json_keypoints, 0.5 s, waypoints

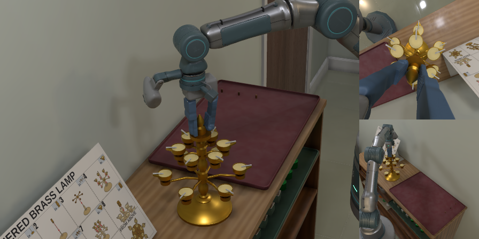R 647 252 1123, 0 1 -100, 89 46 1, 27. Base. Camera 515 1593 1961, 11 -85 -51, -99 -9 -6
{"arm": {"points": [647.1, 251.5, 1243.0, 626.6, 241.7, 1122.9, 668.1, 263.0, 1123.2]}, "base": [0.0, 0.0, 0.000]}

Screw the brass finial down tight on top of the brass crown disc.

{"arm": {"points": [645.0, 237.6, 1243.5, 638.4, 244.1, 1123.5, 654.3, 232.0, 1123.6]}, "base": [0.0, 0.2, 0.000]}
